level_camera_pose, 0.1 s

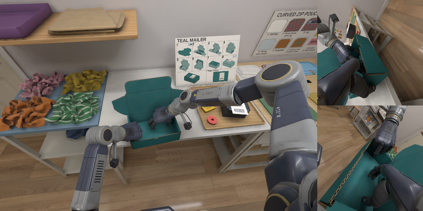R 9 643 424, -5 98 19, -98 -2 -18, 58, tips 15 10 125, 24 84 126, 6 83 125, -10 41 65, -21 40 59. L -124 633 356, -19 88 44, -96 -6 -29, 5, tips 13 -28 124, 23 -47 125, 6 -49 124, -10 -43 55, -22 -42 51. Base. Head -7 49. Camera 1487, 0 75 66, 100 0 0
R502661356495598519402498482058t500500500i500500500m500500500r500500500l500500500 L469658339481588544404494471005t500500500i500500500m500500500r500500500l500500500 B500500500 E500500

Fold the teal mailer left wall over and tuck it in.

R501661360492592538401498483059t500499500i500499500m500501501l500499501 L469658339481588543404494471000t501490498i499505499m499502499l501501501 E501500
